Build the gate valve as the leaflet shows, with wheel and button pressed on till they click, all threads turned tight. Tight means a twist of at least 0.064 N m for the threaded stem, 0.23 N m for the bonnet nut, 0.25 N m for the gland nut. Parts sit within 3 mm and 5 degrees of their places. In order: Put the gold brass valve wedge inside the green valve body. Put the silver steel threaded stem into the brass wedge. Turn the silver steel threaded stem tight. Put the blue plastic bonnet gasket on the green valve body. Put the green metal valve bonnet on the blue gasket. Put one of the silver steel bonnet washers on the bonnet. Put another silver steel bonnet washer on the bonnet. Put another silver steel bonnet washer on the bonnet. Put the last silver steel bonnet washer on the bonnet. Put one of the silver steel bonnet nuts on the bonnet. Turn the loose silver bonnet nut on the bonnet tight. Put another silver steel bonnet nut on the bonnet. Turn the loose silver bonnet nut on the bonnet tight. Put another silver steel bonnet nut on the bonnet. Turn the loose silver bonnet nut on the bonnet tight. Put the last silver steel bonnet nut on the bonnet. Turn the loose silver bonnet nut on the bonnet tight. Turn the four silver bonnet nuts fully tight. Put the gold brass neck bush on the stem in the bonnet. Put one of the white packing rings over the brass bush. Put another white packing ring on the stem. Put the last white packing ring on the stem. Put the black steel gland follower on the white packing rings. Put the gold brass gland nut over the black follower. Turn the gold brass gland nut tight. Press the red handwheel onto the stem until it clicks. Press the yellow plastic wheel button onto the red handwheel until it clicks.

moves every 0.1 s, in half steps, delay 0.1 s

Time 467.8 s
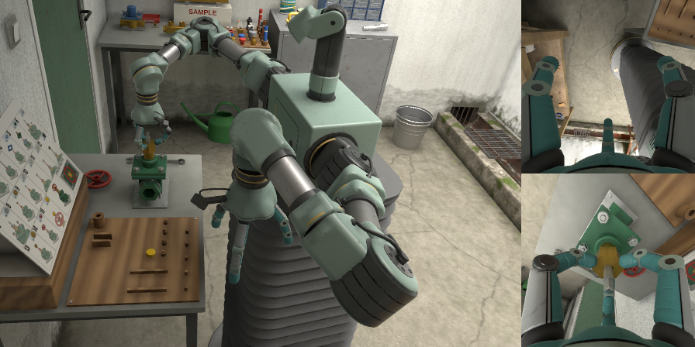C535 R430693558496600501403497476034t500475632i521513633m479514633e469622617 L508648407500600500427500568142t500582647i571459647m429459647e549611355

R503496501500500500500
hold
hold
hold
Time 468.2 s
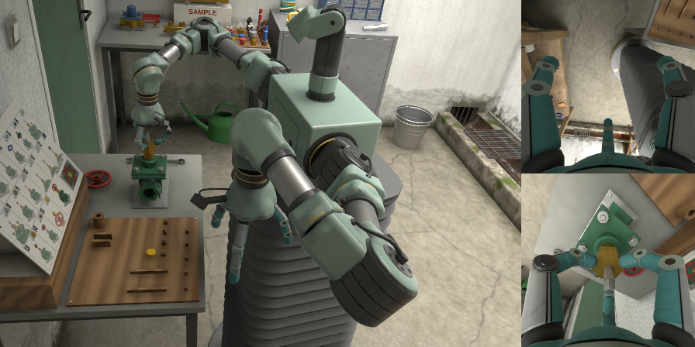C535 R430693558496600501403497476034t500475632i521513633m479514633e469622617 L507648407500600500427500568142t500582647i571459647m429459647e549611355

hold
hold
R502498499
R502500499
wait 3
R503500501500516500500
R503500501498532501500
